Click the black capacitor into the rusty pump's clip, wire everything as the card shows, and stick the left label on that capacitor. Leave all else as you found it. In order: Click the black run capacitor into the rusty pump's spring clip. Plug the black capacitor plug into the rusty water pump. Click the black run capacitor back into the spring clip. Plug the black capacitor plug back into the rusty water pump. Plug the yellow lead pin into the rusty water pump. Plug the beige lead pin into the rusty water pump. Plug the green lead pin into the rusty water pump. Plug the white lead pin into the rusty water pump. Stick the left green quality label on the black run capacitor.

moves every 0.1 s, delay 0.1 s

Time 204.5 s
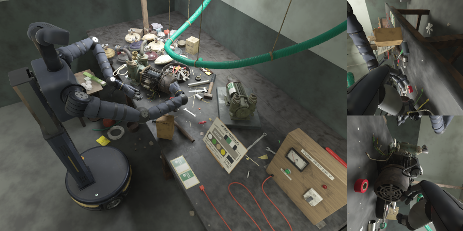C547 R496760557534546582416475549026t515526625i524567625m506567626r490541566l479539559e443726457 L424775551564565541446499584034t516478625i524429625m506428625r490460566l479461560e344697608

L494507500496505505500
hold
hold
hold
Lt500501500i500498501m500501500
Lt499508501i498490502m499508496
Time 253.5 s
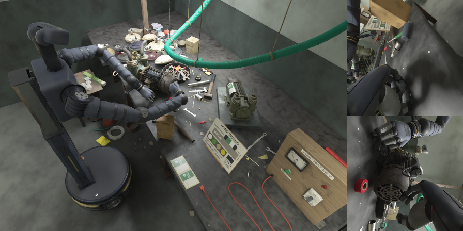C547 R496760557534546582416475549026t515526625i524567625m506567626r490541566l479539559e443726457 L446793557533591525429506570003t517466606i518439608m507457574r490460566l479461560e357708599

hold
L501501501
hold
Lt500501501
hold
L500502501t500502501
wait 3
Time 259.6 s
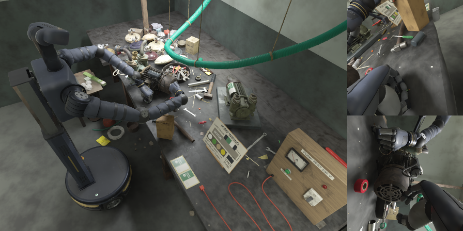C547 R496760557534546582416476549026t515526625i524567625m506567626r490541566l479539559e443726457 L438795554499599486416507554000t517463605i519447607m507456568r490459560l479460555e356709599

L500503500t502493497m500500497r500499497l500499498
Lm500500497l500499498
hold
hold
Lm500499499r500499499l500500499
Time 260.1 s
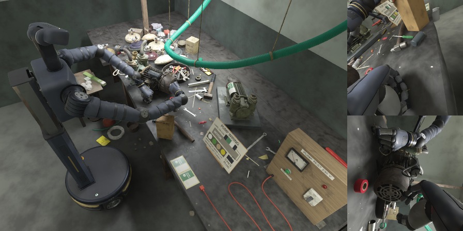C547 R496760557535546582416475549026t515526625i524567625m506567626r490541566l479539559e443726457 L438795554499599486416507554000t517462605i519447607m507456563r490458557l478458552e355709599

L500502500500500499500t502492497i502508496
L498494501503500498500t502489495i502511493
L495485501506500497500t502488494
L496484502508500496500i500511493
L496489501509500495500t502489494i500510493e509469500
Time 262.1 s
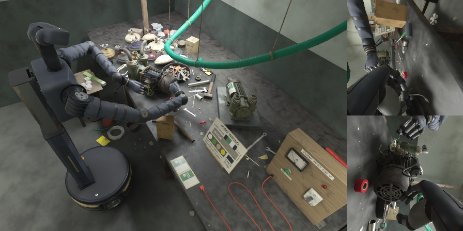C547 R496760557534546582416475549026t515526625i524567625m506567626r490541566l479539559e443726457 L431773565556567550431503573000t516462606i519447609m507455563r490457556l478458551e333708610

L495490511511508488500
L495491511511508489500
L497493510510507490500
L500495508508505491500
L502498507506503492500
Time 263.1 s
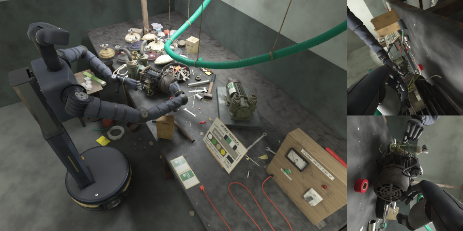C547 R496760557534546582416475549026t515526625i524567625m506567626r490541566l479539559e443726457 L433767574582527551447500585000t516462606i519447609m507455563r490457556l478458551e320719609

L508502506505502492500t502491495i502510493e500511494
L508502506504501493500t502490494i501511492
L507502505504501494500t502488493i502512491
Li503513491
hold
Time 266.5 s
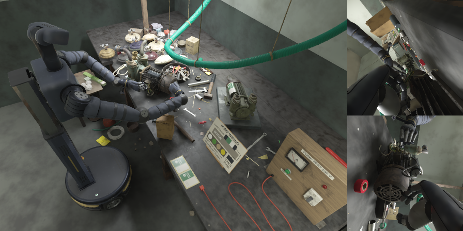C547 R496760556535546582416475549026t515526625i524567625m506567626r490541566l479539559e443726457 L437770577586512550449500586000t516461606i519448609m507455563r490457556l478458551e320725605

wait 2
L500505500t503486491i503514490m500500501r500500501l500500501
L500504500t502494496i501505495m500502503r500500503l501501504
L499502500t502503499i500494498m499501506r500502507l501502506
L499501500t502507500i499491499m499501506r500503508l501502507
L500500499t501508501i499490500m500500505r500502506
L497499497t501507502i499492501m500500502r500501503l500501503
L485499490499500501500t501505501i499495501m500500502r500500502
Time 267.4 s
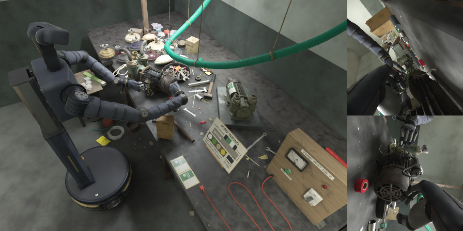C547 R496760557534546582416475549026t515526625i524567625m506567626r490541566l479539559e443726457 L437770577586513550449500586005t517467606i518439607m506456570r490460565l479461559e320725606

L472501483498499503500t500501500m500500504
L465503479495498508500t500499499i500501500e483493505
L465507478492498513500i500503500e488488507
L476516486492502514500t500498500
L490525496493508513500
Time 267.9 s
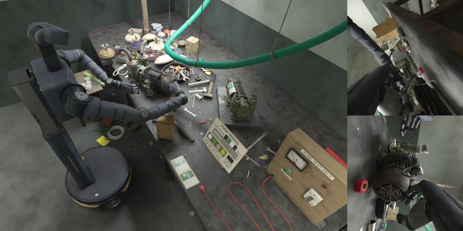C547 R496760557534546582416475549026t515526625i524567625m506567626r490541566l479539559e443726457 L421773567582530550448500585007t518469606i518437608m506456574r490460566l478461560e312721608

L504527506492512511500
L514525510492514509500
L519521511493511507500
L521518513495507506500e497541475
L521514513496505504500e505534477
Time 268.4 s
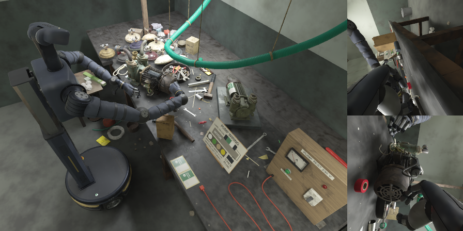C547 R496760557534546582416475549026t515526625i524567625m506567626r490541566l479539559e443726457 L427787570583549528466505594005t518467606i518438608m506456574r490460566l478461560e311733601

L521509510e512522483
L517507506
L509503502
hold
hold
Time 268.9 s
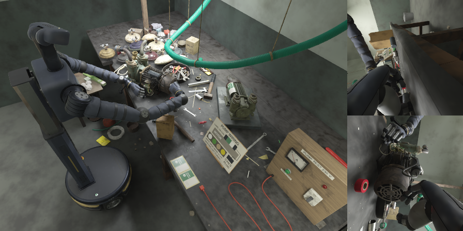C547 R496760557534546582416475549026t515526625i524567625m506567626r490541566l479539559e443726457 L435791574582551523469507595005t518467606i518438608m506456574r490460566l478461560e315740596

hold
L508502503
L514503505
L514504503
L510505503
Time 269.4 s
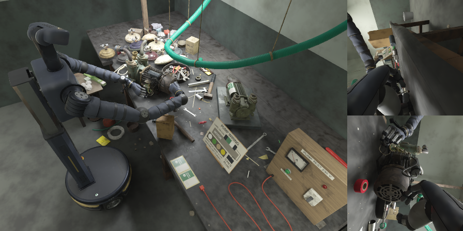C547 R496760557534546582416475549026t515526625i524567625m506567626r490541566l479539559e443726457 L439792575582551524469507595005t518467606i518438608m506456574r490460566l478461560e319741594

hold
hold
hold
Lt500501501
L500501500t501502501
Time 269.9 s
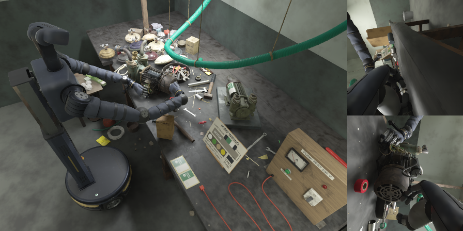C547 R496760557534546582416475549026t515526625i524567625m506567626r490541566l479539559e443726457 L440793576583551524469506595004t517466606i518438608m506456574r490460566l478461560e320742593

hold
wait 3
Lt501497501i501505500
hold
Lt501497501i501505500
L501500500i501505500
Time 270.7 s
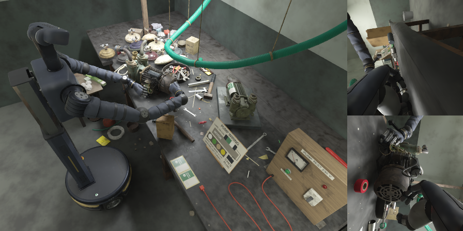C547 R496760557534546582416475549026t515526625i524567625m506567626r490541566l479539559e443726457 L440793576582551524469506595001t517465606i519442608m506456574r490460566l478461560e320742593

Lt501498500i501505500
Lt500502500i500505500
Lt500503500i500506499
Lt500501500i500502499
Lt501496498i501503497m500500499r500500499l500500499
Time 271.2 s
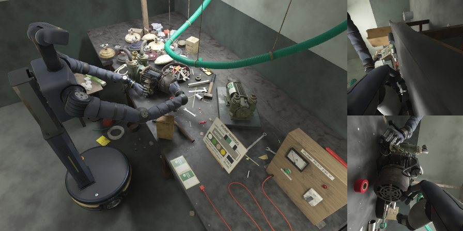C547 R496760557534546582416475549026t515526625i524567625m506567626r490541566l479539559e443726457 L441792576583551524469506595000t517466607i519447609m506456574r490460566l478461560e320742593

L500500500t501493498i501504497m500500497r500500497l501500497
Lt501494498
L500501500t500496498m500500497r500500497l501499497
Lt500498499i500502499m500500497r500500497l501500497
Lm500500497l500499498
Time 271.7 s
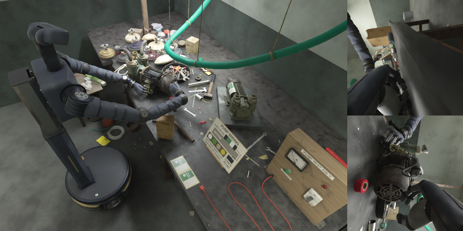C547 R496760557534546582416475549026t515526625i524567625m506567626r490541566l479539559e443726457 L440792576583551524469506595000t517463606i519448608m507456571r490460562l479461556e320742593

Lm500500497r500499498
Lt501497499i501503499l500499499
Li501503498m500500498r499499498l500499499
L498500497500498501500t501496498i501504498m500499498l500499498
L494498490500494502500m500500497r500499498
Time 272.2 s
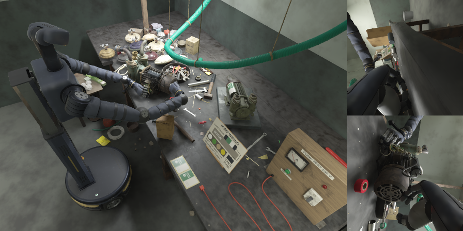C547 R496760557534546582416475549026t515526625i524567625m506567626r490541566l479539559e443726457 L440792576582551524468506595000t517463606i519448608m507456567r490459559l479459554e320741594

L490496485499492501500t501495498i501505498m500500497r500499498l500499498
L492495484498492500500t500496498i500504498m500500498r500499498
L495497490499493500500t500495498i500505497
L495500496499493501500r500499499
L495501494499493502500t501495498
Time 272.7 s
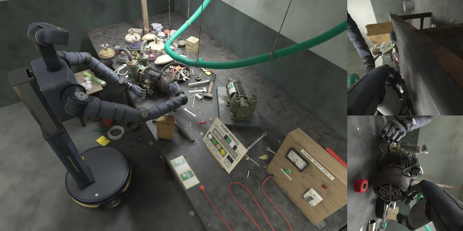C547 R496760557535546582416475549026t515526625i524567625m506567626r490541566l479539559e443726457 L437791570577553534455507589000t517463606i519448608m507456563r490458557l478458551e328724605

L496500493500493502500t501496498i501504498
L498500489500490502500
L499499484499485502500t500497498i500503498m500500501r500500501l500501501
L502500483499482501500m500500502r500501502l501501502
L504500483499481501500i501504498m500500503
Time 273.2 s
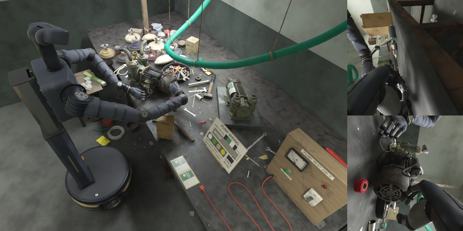C547 R496760557534546582416475549026t515526625i524567625m506567626r490541566l479539559e443726457 L435791565567556549437507578000t518463606i519448608m507456564r490457557l478459552e338721603

L505500484500482501500t500496498m500500502
L505500485500484501500t500495498i501504497m499500500e522512482
L504503488500487500500i501505497m500500498r500499499l500500499e518511484
L503506490500491500500r499499498l500499498
L502505494
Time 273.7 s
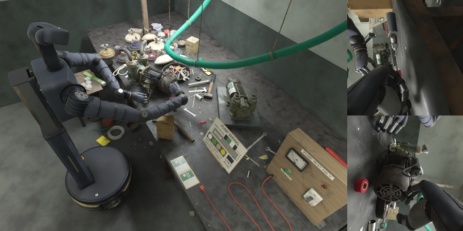C547 R496760557534546582416475549026t515526625i524567625m506567626r490541566l479539559e443726457 L437792558549557566417507556000t517463607i519448608m506456565r490458558l479459553e348728595

Li500503498
Li500504498
Lt502494497
L500502499m500499499
Lt503495497i501503498
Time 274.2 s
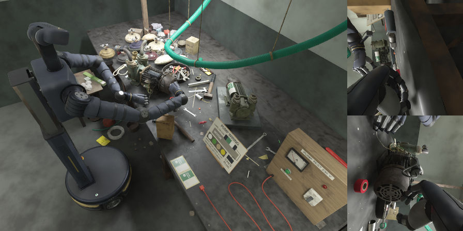C547 R496760557534546582416476549026t515526625i524567625m506567626r490541566l479539559e443726457 L437792557548557567416507554000t516464607i519449608m507456564r489457557l478458551e349728594

Lt503496498m500500501l500501501
Li500502499r500500501
Lm500501502r500501502l501501502
L500501499495500503500t502496498m500500502
L500501499489501507500i500501499m500500502r500501502l501500502
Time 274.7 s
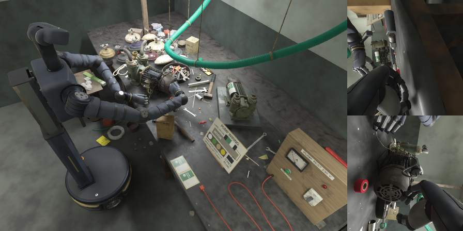C547 R496760557534546582416475549026t515526625i524567625m506567626r490541566l479539559e443726457 L437793557547558566416507554000t517464607i519449608m507456565r490458558l478459553e349727594

L500501500486502509500m500500502
L500501500485502509500m500500502r500500501l500500501
L500501500484501510500r500500501
L500501499484501510500t502497499
L500502499485502510500m500500501l501501501
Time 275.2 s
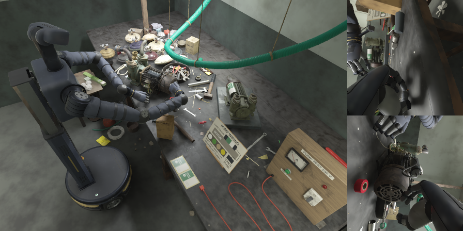C547 R496760557534546582416475549026t515526625i524567625m506567626r490541566l479539559e443726457 L437793557536580547416506554000t517464606i519448608m507456568r490459560l478459554e348720599

L500502499485502510500
L500502499484502509500i500502500r500500501
L500503499484501509500
L500503499484501510500
L499503499485502510500
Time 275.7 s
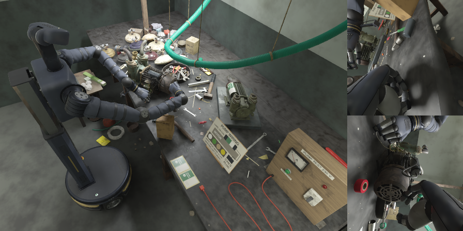C547 R496760557535546582416476549026t515526625i524567625m506567626r490541566l479539559e443726457 L437794556521595521416507554000t517464606i519448608m507456568r490459561l479460555e352708602

L499503498485502510500
L499504497484502510500
L502502501486502508500
L502502503487501508500
L500502502489500508500
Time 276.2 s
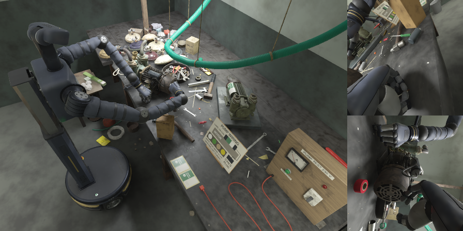C547 R496760556535546582416475549026t515526625i524567625m506567626r490541566l479539559e443726457 L437794555505600494417508555000t518463606i519448608m507456568r490459561l479460555e371686591

hold
hold
L498502500500500501500
hold
hold
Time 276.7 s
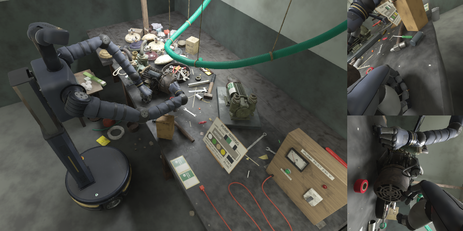C547 R496760556534546582416475549026t515526625i524567625m506567626r490541566l479539559e443726457 L436795554499599487416507554000t518463606i519447609m507456568r490459561l479460555e372686590

Lt500498499i501503498
Lt500496498i501506497
Lt501493496i502508495m500500498r500500498l500499498
L498503501t501492496m500500497r500499497
Li501508495l500499498
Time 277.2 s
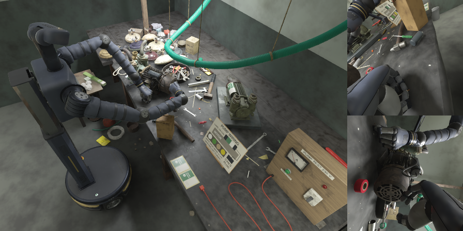C547 R496760556534546582416475549026t515526625i524567625m506567626r490541566l479539559e443726457 L436795554499599487416507554000t518463606i521448608m507456567r490459560l479460555e372686590

Lm500500497r500499497l500499498
Ll500499498
hold
Lm500499499r500499498
hold
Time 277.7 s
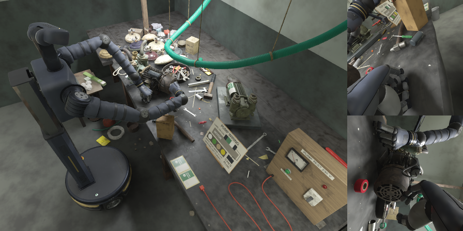C547 R496760556534546582416475549026t515526625i524567625m506567626r490541566l479539559e443726457 L436795554499599487416507554000t518463606i523449608m507456564r490457557l478458552e372686590

hold
Le497505503
hold
hold
L499503501
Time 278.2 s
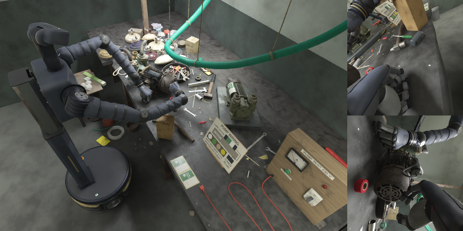C547 R496760556534546582416475549026t515526625i524567625m506567626r490541566l479539559e443726457 L436795554499599487416506554000t518463606i523449608m507455563r490457556l478458552e371687591

hold
hold
hold
hold
hold
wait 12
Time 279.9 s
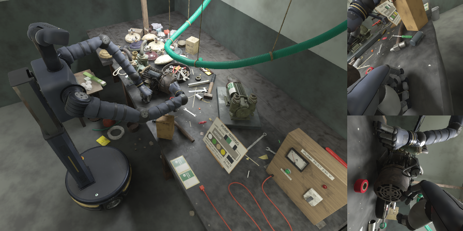C547 R496760556534546582416475549026t515526625i524567625m506567626r490541566l479539559e443726457 L436795554499599487416506554000t518463606i523449608m507455563r490457556l478458552e371687591

hold
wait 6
L499502501t500493496i497506496r500500501
L499500501t500497498i496500499m500501504r500501502l500500501
L499499501t500502500i496493500m499501508r500501505l501502506
L499499501499501500500t501504500i499491500m499500508r500502505l501502507
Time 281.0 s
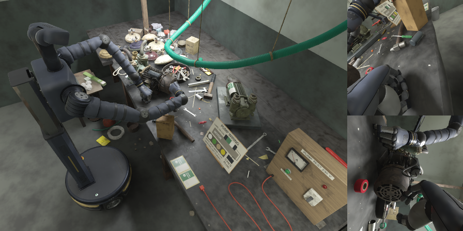C547 R496760557534546582416475549026t515526625i524567625m506567626r490541566l479539559e443726457 L436795554499599487416506554000t517462606i519447608m507456565r490457557l478459552e371687591

Re500499500 L500499501499506500500t501505501i499492500m500500503r500501504l501502506e499503501
L501499501499511500500i499496500m500500502l501501504
L500500501498513500500t500501500m500500502r500500502l500500502e502505497
L500500500498513500500i500501500r500500502
L501500501499508500500i500501500m500500502r500500502
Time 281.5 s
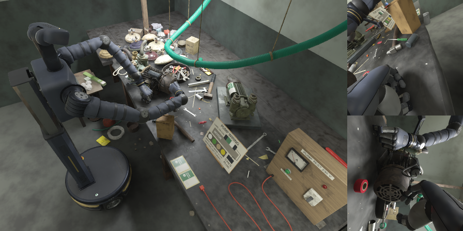C547 R496760557534546582416475549026t515526625i524567625m506567626r490541566l479539559e444726457 L436794555497599486426507567005t518467606i518439608m506456572r490459563l479461560e372689590

Lr500500502
hold
L501500501r500501501
L501499501500501500500m500500501r500501501
L501497502504501497500e495497505
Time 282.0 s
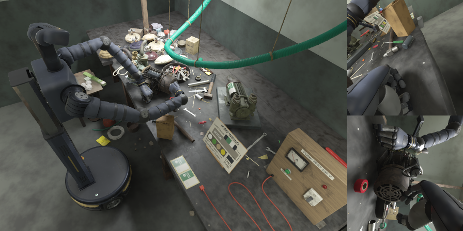C547 R496760557535546582416475549026t515526625i524567625m506567626r490541566l479539559e444726457 L436794555498599487429508570004t518467606i518439608m506456574r490460566l479461560e372689590

L501494502507500494500
L501495505509500493500
L502498506509499492500
L502502506507498494500
L502504505505499496500l500500499
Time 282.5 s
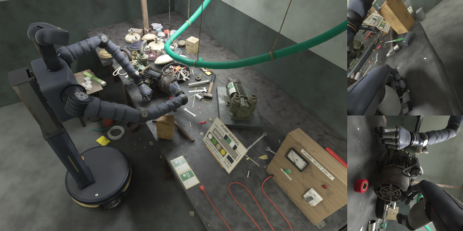C547 R496760557534546582416475549026t515526625i524567625m506567626r490541566l479539559e443726457 L437793558510599502429506570004t518467606i518439608m506456574r490460566l479461560e368687594

hold
L500501501501500499500
hold
Ll501501500
L500500500499500500500
L498500500498501501500
